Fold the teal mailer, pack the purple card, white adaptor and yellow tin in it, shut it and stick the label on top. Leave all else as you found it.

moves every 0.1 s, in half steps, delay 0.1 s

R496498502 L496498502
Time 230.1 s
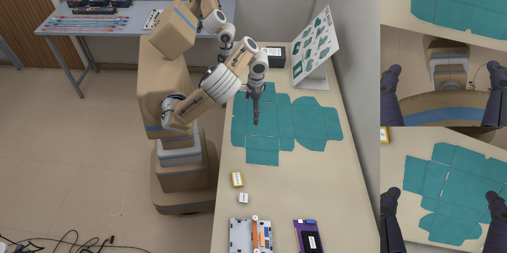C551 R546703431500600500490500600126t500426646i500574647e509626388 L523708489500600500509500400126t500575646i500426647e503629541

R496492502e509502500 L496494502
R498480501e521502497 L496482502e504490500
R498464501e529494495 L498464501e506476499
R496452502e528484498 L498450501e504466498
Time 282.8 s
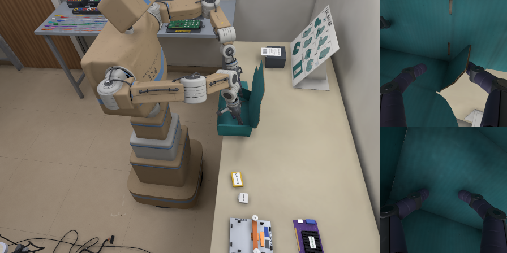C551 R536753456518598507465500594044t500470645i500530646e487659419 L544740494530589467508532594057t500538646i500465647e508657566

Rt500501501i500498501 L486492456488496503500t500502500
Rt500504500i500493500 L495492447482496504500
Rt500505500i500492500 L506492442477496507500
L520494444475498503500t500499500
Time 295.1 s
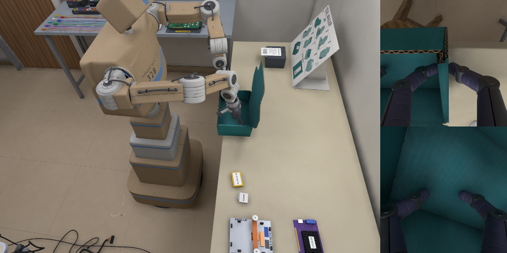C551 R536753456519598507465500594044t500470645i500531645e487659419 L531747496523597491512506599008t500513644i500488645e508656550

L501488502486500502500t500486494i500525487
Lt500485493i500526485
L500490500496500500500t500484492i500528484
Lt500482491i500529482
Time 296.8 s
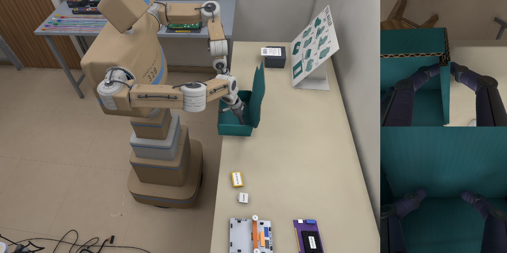C551 R545750457536592514501485599053t500465646i500535647e486661411 L531748496524597497512500599005t500513646i500492645e508656545

R514498502511516490500
R515498500 L504504500
R517498499503504496500 L513504499
R525500497 L525504497500502500500
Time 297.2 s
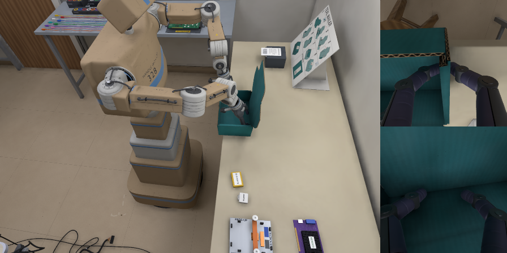C551 R549750457544588516511477597052t500466646i500534647e486664409 L532748496524597497512500599005t500513645i500492645e508656545

R531500495500502500500 L533502496
R532500494 L537502494500502500500
R531500495t500499500 L535502495t500496499i500505498
R524500495 L529502495500502500500
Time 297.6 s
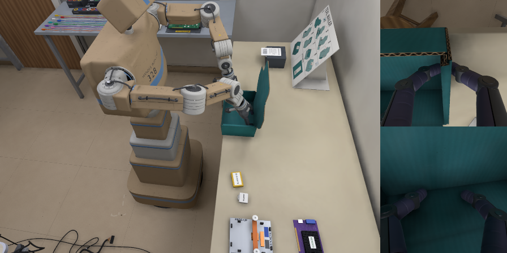C551 R555750456544588516513477596052t500466646i500534647e486665413 L538748495524597497513500599005t500513645i500492645e508657543

R518498496t500501500i500499500 L521502497t500497499i500504499
R506494499498500501500t500504500i500493499 L512502497t500499500i500501500
R494490501496498502500t500505500 Lt500501500i500499500
R487484501495496503500t500506499i500491498 Lt500503500i500497500
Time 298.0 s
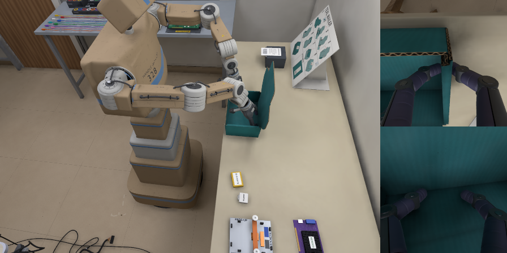C551 R560750456544589515513477597050t500467646i500533647e486666417 L543748494524597497514500599006t500514646i500492645e507657541

R483478501494494505500t500505499i500494499 L496498502t500504500i500496500
R481476502494494505500t500501500i500499500 L498484501
R480476500494496507500t500503500i500496500 L503462501499502503500t500501500i500496501
R478472495495502509500t500500501i500500501 L506442499502506504500i500496501
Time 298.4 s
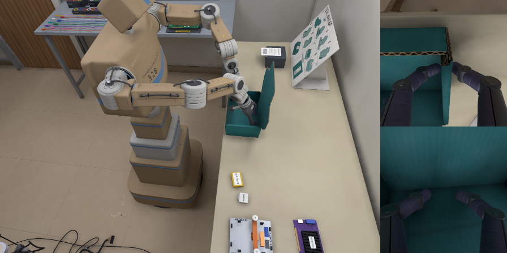C551 R557747456540591513510482598036t500473645i500525645e487662417 L543746494524597497514500599014t500518646i500488645e507655542

R472466491498508510500t500503500i500495500 L508432498503506505500e494452487
R465456481501518513500t500500501i500501501 L508432498498492505500i500497501e494458492
R460450470505528515500t500504499i500495499 L506440499493472503500e496472495
R459448464508540516500t500504500i500498501 L506458499486450502500t500497499i500504499e498484501
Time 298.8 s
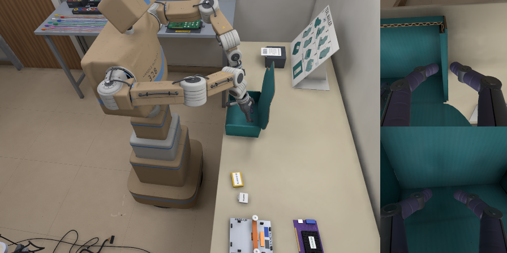C551 R552741454535593510516484597032t500475646i500523646e487658415 L545735494521598497515500599017t500518646i500485646e507648541

R461452463509548515500t500502500i500498500 L504476500483438501500t500497500i500502500e500492504
R463464464511556515500t500504499i500494499 L502490499480432500500t500498499i500503499e503508505
R466472465513566514500t500504500i500496500 L502494499480430500500t500498501i500501501e503508505
R471482467512570512500e498490486 L501496497482428500500t500499500i500502500e500502500
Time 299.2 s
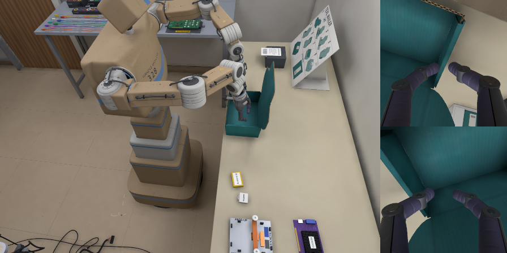C551 R545732447528596506548481586026t500478646i500520646e486652408 L547729494522597494475511596012t500515645i500486646e507646543

R475488470511572510500t500503501i500497501e496480491 L499498498485428500500t500498501i500502501e498498492
R479492474511574506500t500503501i500497501e496472497 L496500497485428500500t500498499i500503499
R484498479511574504500t500504500i500496500e497478504 L496502497487428501500t500497500i500502500e497504479
R489504485508574503500t500505500i500496500e500486515 L496504497487426501500t500497499i500504499
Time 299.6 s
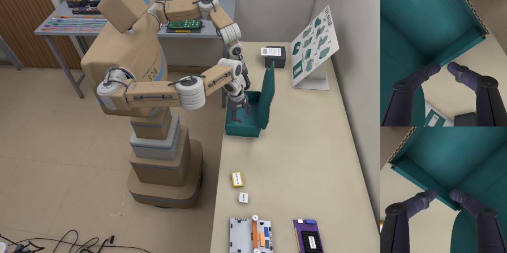C551 R540729440524597501587478545016t500483646i500516647e485647404 L547730493524597495428522566008t500513645i500489646e506646542

R492508493507572501500t500502499i500497499e504502522 L496504497489428501500t500498501i500501501
R496510497506568499500t500505498i500492497e506512526 L496504497489436501500t500498499i500503499
R497510499504556498500t500501500i500499500e506516526 L496504500492448502500t500501501i500498501
R498504501502534499500t500504499i500495498 L496502500496466500500t500500501i500499500
